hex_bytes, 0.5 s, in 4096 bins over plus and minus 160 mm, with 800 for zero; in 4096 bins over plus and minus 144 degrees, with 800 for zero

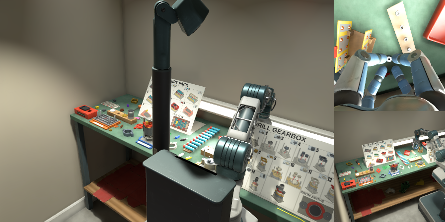R 506 749 1253, 0 100 0, 29 0 96, 22, tips 0 -21 157, 21 0 157, 0 21 157, -21 0 157. Base. Camera 791, 1 41 91, 100 -1 0

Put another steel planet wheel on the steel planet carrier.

7FE7F98FA801800806DC3800800800800800800800800800800800800800800800
